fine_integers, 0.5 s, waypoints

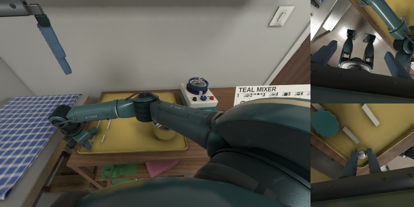R 502 68 803, -1 1 -100, -89 -45 0, 23. L 351 33 1225, 0 0 -100, 0 -100 0, 110. Base. Head -35 42. Camera 98 -48 1311, 61 -43 -67, -57 -82 0
50228,6773,80339,-26768,16389,158,2341,35084,3339,122540,31408,26,-2,11000,0,0,0,-6095,7328

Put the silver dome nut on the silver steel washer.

50147,5618,85223,-26770,16413,141,1400,35098,3343,122535,31408,27,-6,11000,8,9,4,-6086,7325
